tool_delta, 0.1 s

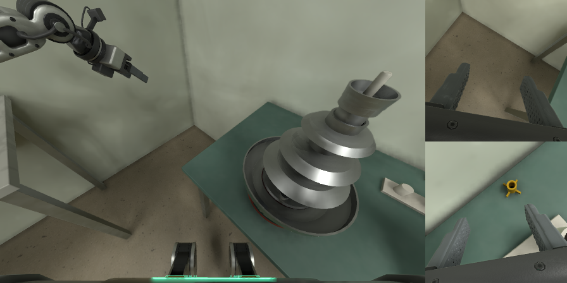R 714 340 236, 57 80 19, 31 0 -95, 69. L -255 208 472, 27 76 59, 91 0 -42, 64. Base. Head 0 49. Camera 490, 0 75 66, 100 0 0

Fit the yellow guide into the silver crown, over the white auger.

R509516551485501519500 L500500500 B500500500 E500500
